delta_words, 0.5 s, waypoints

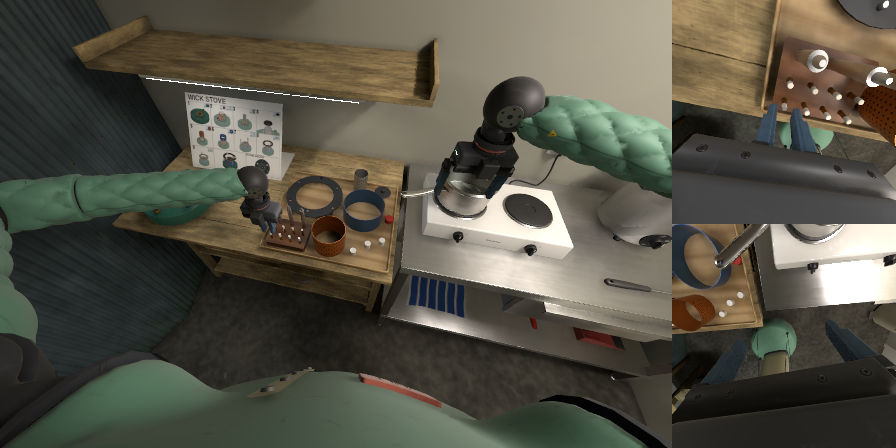R 305 432 424, 0 100 0, 100 0 -9, 110. L -224 675 489, 0 100 0, 97 0 -22, 20. Base. Camera 1556, 0 80 60, 100 0 0

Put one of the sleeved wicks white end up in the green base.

R right 0 L right 1 down 24 away 1 B500500500
